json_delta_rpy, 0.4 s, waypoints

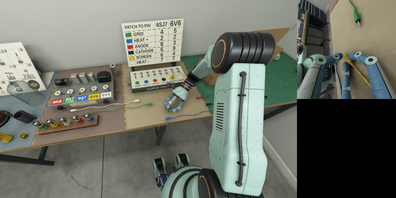R 358 17 17, -43 67 -61, 33 -51 -79, 19, tips 0 -19 147, 15 7 146, -15 7 145. Base. Head -10 56. Camera 46 198 621, 55 -10 -83, -17 -98 0

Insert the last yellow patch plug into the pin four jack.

{"arm": {"position": {"x": -0.1, "y": 0.5, "z": -1.3}, "grip": 0.00, "thumb": {"thumb_x": 0.0, "thumb_y": 0.1, "thumb_z": 0.0}, "index": {"index_x": -15.1, "index_y": -7.6, "index_z": -7.6}, "middle": {"middle_x": 15.9, "middle_y": -8.0, "middle_z": -9.1}}, "base": {"forward": -0.1, "left": 0.0, "turn_left": 0.0}}
